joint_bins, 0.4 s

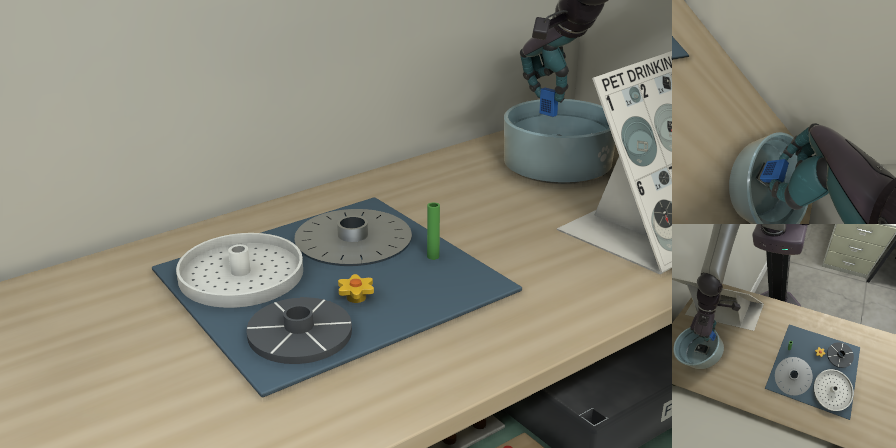R joints 6 52 -7 75 -7 17 -5, 709 -135 170, -6 -24 -97, 100 -4 -5, 16, tips 15 24 124, 16 65 125, 7 45 63, -10 42 56, -22 42 50. Torso joints 781. Base. Camera -147 1007 636, 71 -54 -45, -63 -78 -5

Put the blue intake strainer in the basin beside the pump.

163 162 150 83 128 137 98 3 128 128 128 128 128 128 128 128 128 128 128 128 128 128 128 128 128 128 128
